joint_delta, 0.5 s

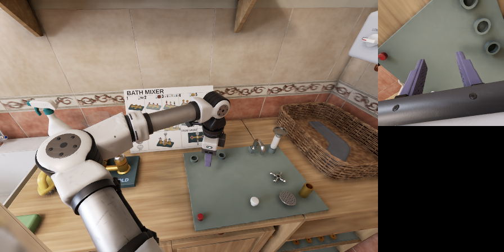R joints -80 103 86 114 77 89 43, 652 169 1008, 0 1 -100, 97 23 0, 49. Torso joints 669. Base. Head 28 37. Camera 247 40 1474, 70 37 -61, 47 -88 0

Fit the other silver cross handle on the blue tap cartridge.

R687506536448505474312500 B500500500 E500500
